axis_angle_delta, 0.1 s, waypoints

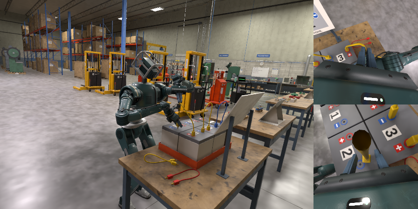R 438 -79 245, 29 62 -73, 91 -42 0, 50. L 463 -148 440, 47 -54 -70, -77 -64 -2, 6. Base. Camera 981 -1222 665, -54 81 -22, 82 56 7

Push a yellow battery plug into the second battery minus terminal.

right position: 0.3 0.2 0.0; rotation: -0.99 -0.11 -0.10 0.3
left position: -0.1 0.0 0.1; rotation: 0.25 0.42 0.88 0.7; gripper: 0.0
base: 0.0 0.0 0.0
